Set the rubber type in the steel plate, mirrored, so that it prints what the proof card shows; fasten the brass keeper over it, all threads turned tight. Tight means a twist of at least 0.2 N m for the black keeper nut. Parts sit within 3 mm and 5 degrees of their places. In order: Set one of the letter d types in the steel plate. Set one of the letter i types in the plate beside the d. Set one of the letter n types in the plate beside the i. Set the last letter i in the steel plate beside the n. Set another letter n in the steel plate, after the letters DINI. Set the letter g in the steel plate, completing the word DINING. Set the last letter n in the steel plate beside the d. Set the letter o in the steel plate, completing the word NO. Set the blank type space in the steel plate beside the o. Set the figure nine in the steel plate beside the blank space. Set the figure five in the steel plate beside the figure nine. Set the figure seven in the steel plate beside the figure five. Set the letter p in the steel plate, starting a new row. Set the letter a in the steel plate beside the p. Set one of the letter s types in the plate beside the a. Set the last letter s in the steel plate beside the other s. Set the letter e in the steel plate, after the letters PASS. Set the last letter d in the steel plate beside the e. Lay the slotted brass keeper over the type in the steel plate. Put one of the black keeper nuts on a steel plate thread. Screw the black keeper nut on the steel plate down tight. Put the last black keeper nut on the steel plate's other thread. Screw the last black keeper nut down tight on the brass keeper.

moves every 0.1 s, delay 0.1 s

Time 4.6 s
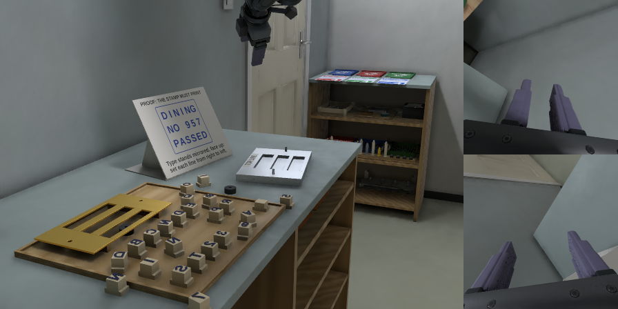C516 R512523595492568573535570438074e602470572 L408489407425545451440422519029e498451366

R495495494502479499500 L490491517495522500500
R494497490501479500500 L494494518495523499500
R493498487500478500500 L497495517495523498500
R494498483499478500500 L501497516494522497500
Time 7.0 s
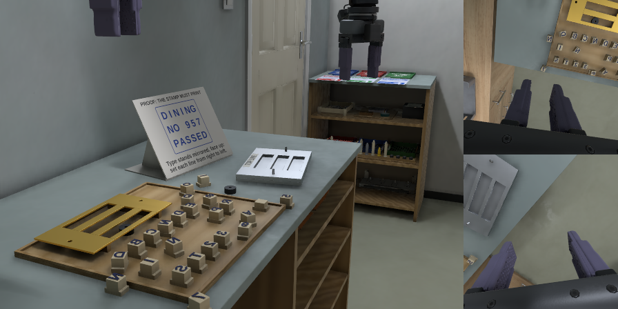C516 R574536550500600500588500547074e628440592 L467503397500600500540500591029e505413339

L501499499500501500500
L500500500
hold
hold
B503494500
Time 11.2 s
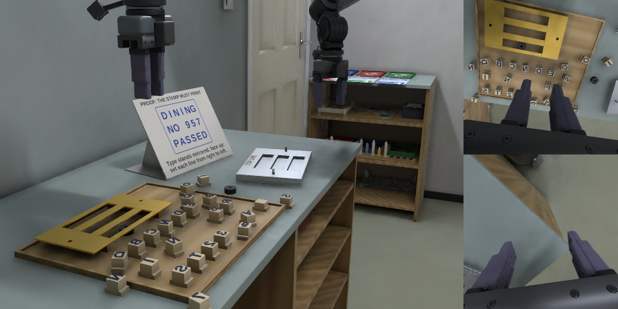C516 R570566620500600500587500549074e624469662 L463532466500600500542500591029e502442408

hold
hold
hold
hold
L502509499500495500500
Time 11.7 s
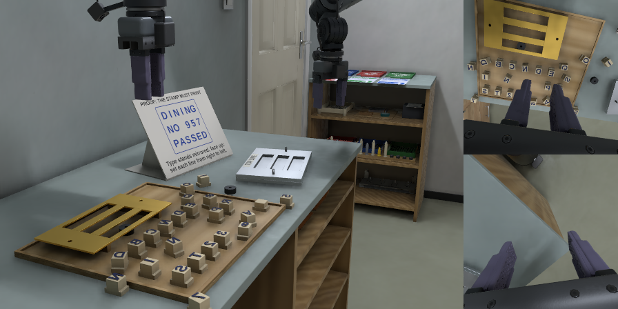C516 R570566620500600500587500549074e624470662 L464532466500600500542500591029e502443408

L504518498500489500500
L506526497500481500500
L507531496500474500500
L509534495500468500500
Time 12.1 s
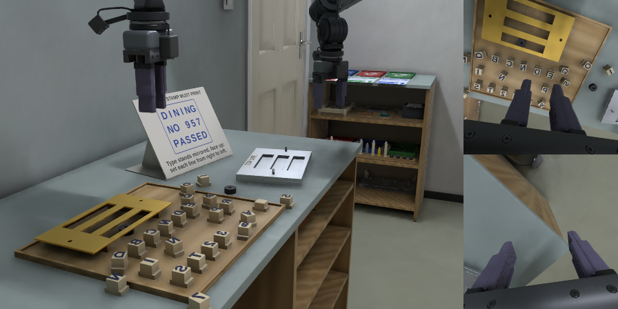C516 R570566620500600500587500549074e624470662 L465539465500600500526500596029e502444408

L508533496500465500500
L508532496500464500500
L508531496500464501500
L508531496500464501500
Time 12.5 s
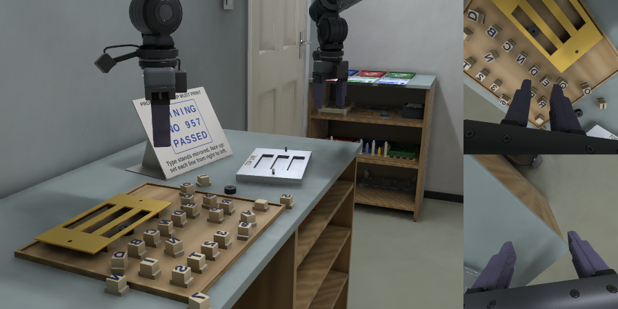C516 R570566620500600500587500549074e624470662 L469554463500600500475500597029e502449409

L507531496500464500500
L507531496500465500500e495508506
L508531497500467500500
L506530497500472500500
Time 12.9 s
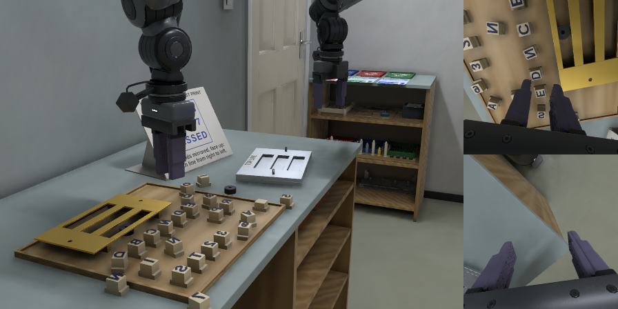C516 R570566620500600500587500549074e624470662 L472568461500600499429501570029e501453411

L505528497500478500500
L502522498500485501500
L501515500500492501500
L500507500
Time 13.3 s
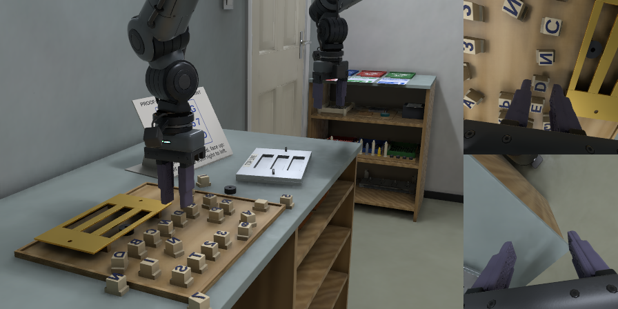C516 R570566620500600500587500549074e624470662 L474580460500600499409500542029e499458414

L500502500
L500500500501500500500
hold
L500500500500500500500
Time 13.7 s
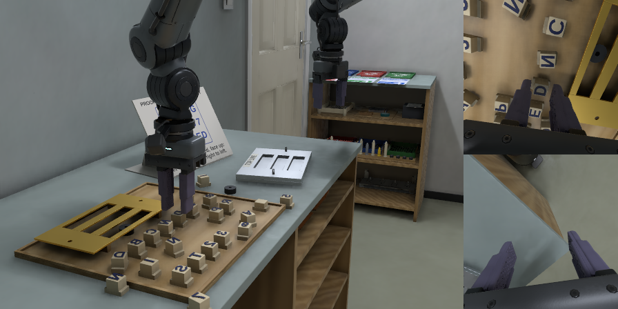C516 R570566620500600500587500549074e624470662 L474582460500600500408500539029e499459414

L500501500
L499506500500502500500
L499512500500504500500
L500512500
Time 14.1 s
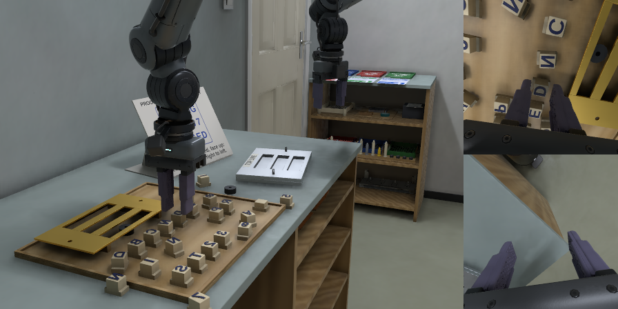C516 R570566620500600500587500549074e624470662 L474583460500600500408500540029e499459414

L500509500
hold
L500501500
L500500500500500500484
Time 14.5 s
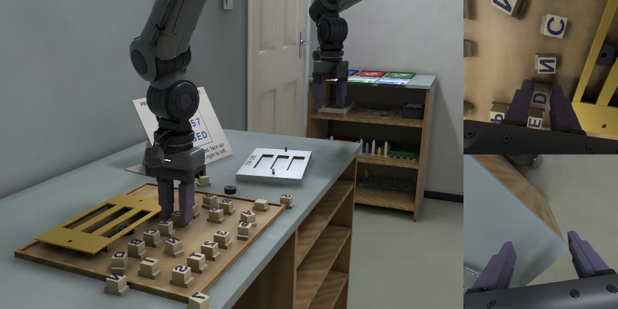C516 R570566620500600500587500549074e624470662 L474587460500600500409500542029e498461416

hold
hold
hold
hold
hold
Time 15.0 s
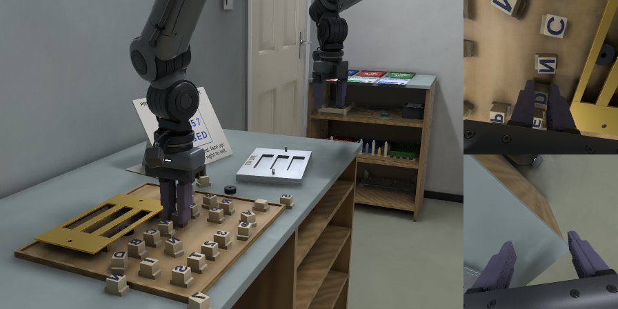C516 R570566620500600500587500549074e624470662 L474587460500600500409500542020e498461416

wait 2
L500491500500500500490
L501479502
L504468509
L509465520500499500500
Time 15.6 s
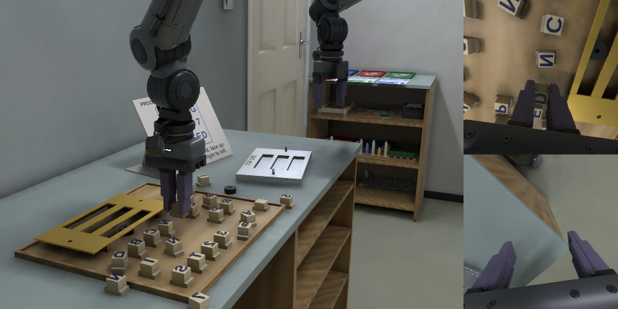C516 R570566620500600500587500549074e624470662 L474581461499600500409500542020e499459414

L517477538500498501500e491496508
L524493552501498501500e481508524
L527500559501498501500e477516533
L528501559501497502500e477519538
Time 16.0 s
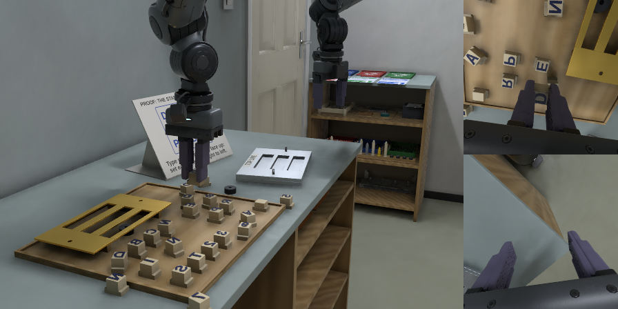C516 R570566620500600500587500549074e624470662 L483573479498600501408498540020e496458417

L527500559501496502500e477519544
L527500560501496502500
L527500559501496502500
L527501559501496502500
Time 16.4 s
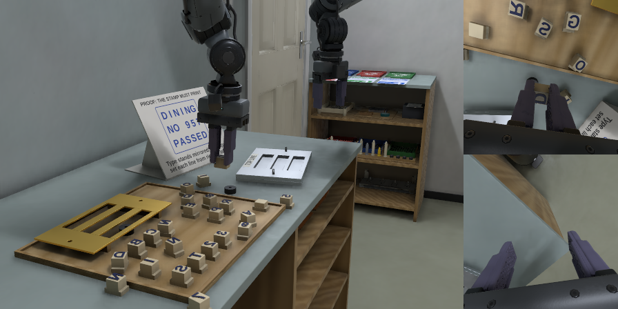C516 R570566620500600500587500549074e624470662 L495573505495600502406494535020e486467436

L527500558501497503500e490520564
L527500558501497503500e495518567
L526500559501496503500e501516568
L527500559501496502500e505509571
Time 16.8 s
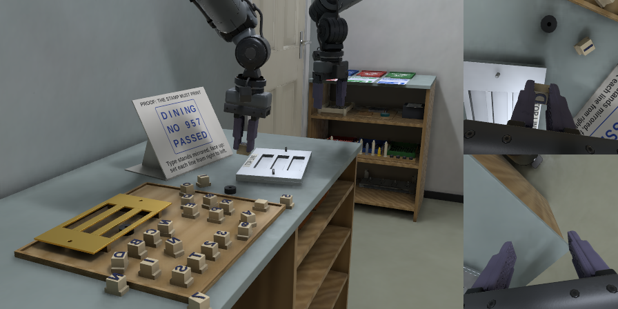C516 R570566620500600500587500549074e624470662 L507573530490599503405490530020e482476464

L527499558501497502500e507497574
L524501554500498502500e512492571
L520507544500498501500e516499553
L515513532e517507534
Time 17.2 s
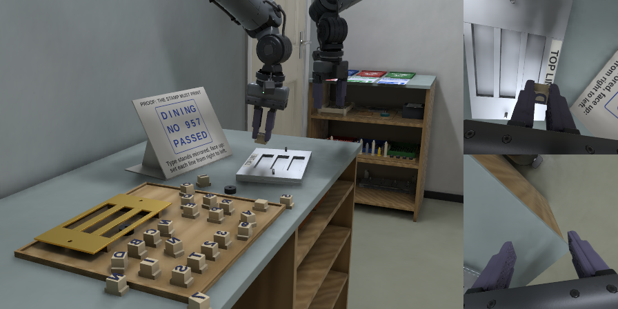C516 R570566620500600500587500549074e624470662 L518573555487599503404487526020e485476495

L509516516
L503515505
L499509500
hold
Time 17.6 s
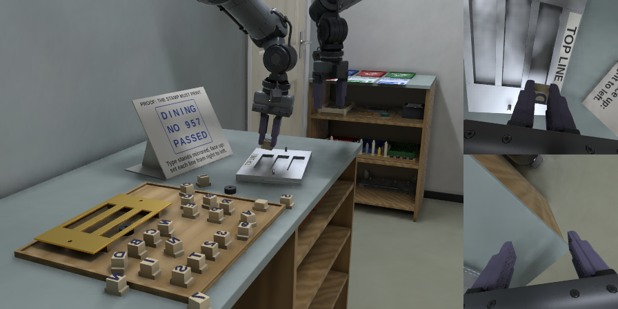C516 R570566620500600500587500549074e624469662 L521580561487599503404487525020e491480505

hold
hold
L501503499500499501500
L501506499
L502506499
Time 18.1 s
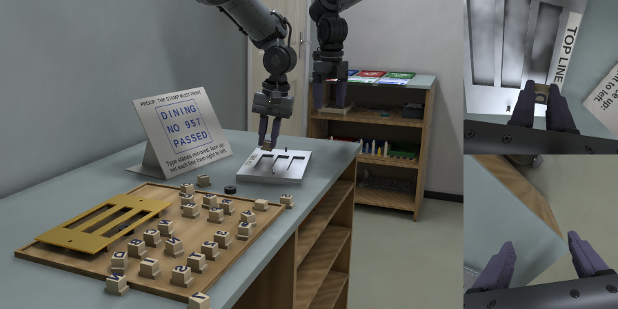C516 R570566620500600500587500549074e624469662 L521580561486599503404486524020e491480504

L501505499
L501504500
L501504500
L502503499
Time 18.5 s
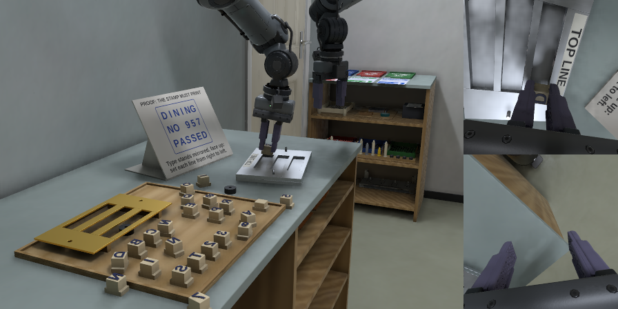C516 R570566620500600500587500549074e624469662 L521583561486599503404486524020e492482505

L503501499500500499500
L501502500499500494500
L500504500498500489500
L500505501498500490500
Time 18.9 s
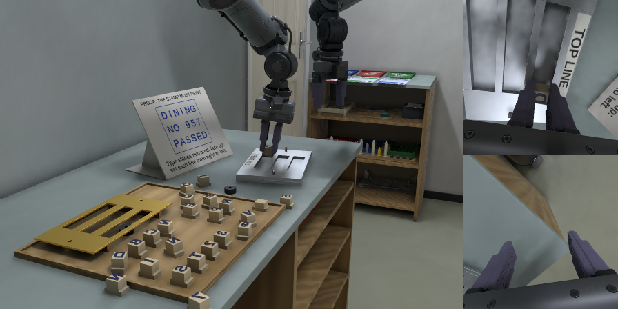C516 R570566620500600500587500549074e624469662 L521584561490599502404490524020e492482504

L500505501498500494500
hold
L500501501
L500501500
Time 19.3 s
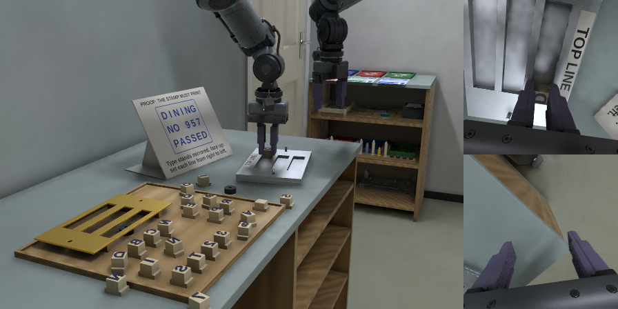C516 R570566620500600500587500549074e624470662 L521585561500600499403500524020e492483503

hold
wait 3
L500500499
hold
hold
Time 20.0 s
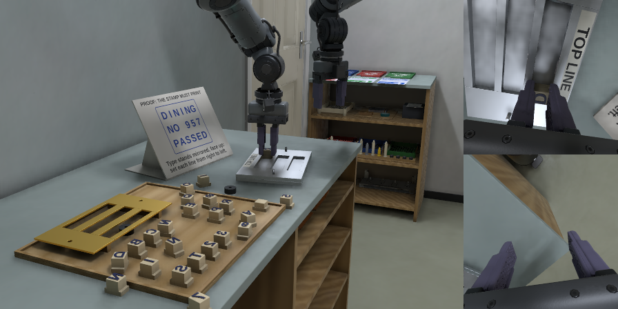C516 R570566620500600500587500549074e624469662 L521585561500600500403500524020e492483502

hold
L500500500500500500510
L500500500500500500509
hold
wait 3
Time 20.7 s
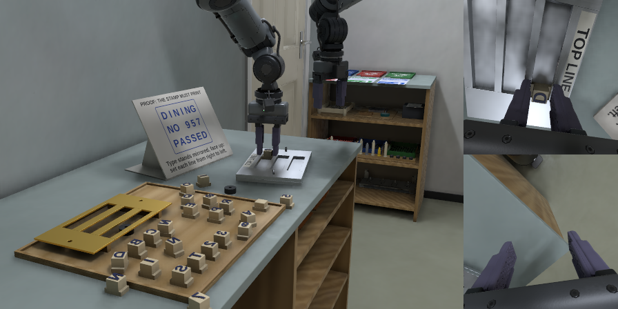C516 R570566620500600500587500549074e624469662 L521585561500600500403500524029e492483502

L500495500
L500486500
L492480492500496500500
L481480478500490500500
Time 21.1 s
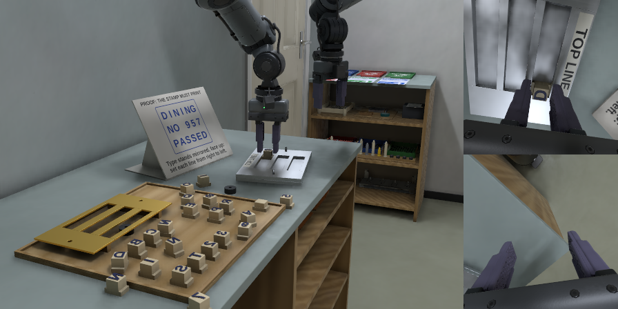C516 R570566620500600500587500549074e624469662 L521583561500600500403500524029e491481502

L469486464500484500500e480488460
L462494457500479500500e482489450
L460499453500476499500e487492445
L459500453500474499500e492493444
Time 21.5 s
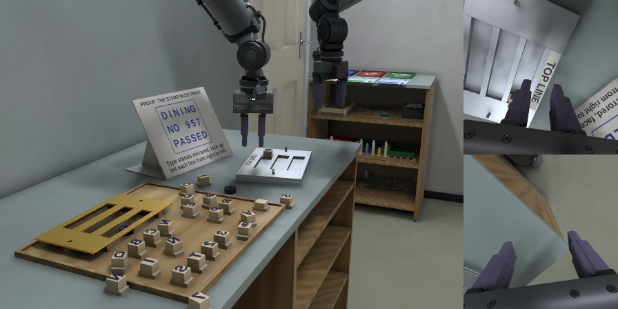C516 R570566620500600500587500549074e624470662 L509576547499600500400499502029e483477486

L459500452500474500500e496492446
L460500454500476500500e499491450
L465504460500481500500e502493460
L473511469500486500500
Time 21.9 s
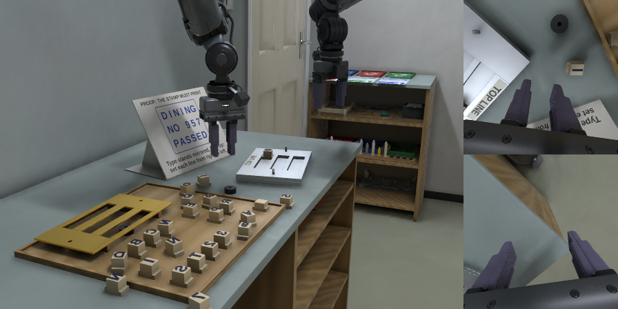C516 R570566620500600500587500549074e624470662 L491576527500600500407500464029e481473462

L484515481500492500500
L493516492500497500500
L498512498
hold
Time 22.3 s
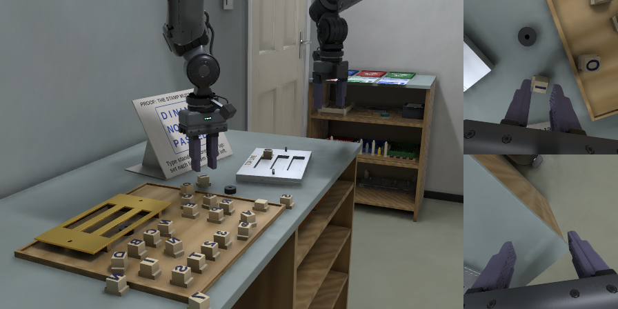C516 R570566620500600500587500549074e624470662 L483582517501600500413500451029e482474454

hold
hold
L501506500
L501512499
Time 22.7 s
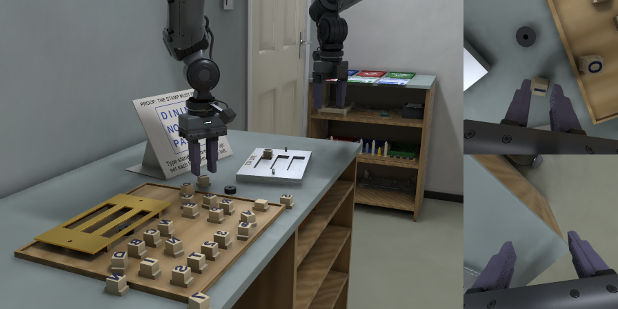C516 R570566620500600500587500549074e624470662 L483583517500600500413500451029e483474454

L501512499
L500508499
L500504500
hold
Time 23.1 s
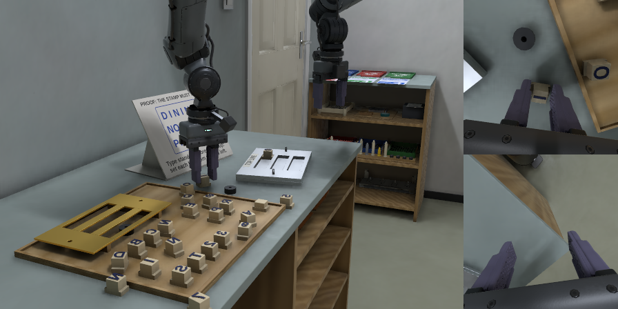C516 R570566620500600500587500549074e624470662 L483588517500600500413500451029e484477455

L500500500
L500500500500500501484
hold
hold
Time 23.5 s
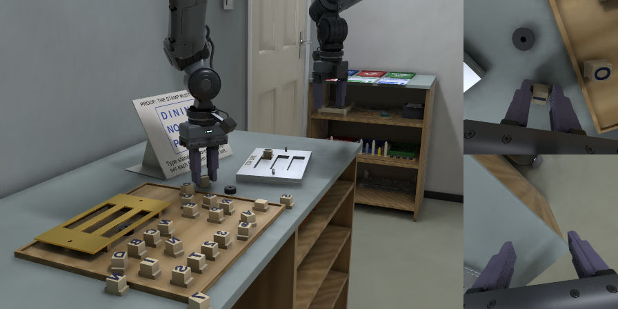C516 R570566620500600500587500549074e624470662 L483588517500600500413500451029e484477455

hold
hold
hold
hold
